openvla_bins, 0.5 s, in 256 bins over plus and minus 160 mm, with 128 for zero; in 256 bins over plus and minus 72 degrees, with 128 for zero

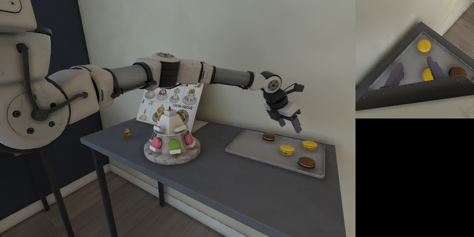R 442 30 707, 59 69 41, 29 29 -91, 62. Base. Camera 1225, -5 -94 -32

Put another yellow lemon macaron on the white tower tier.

172 150 122 132 131 124 143 128 128 128
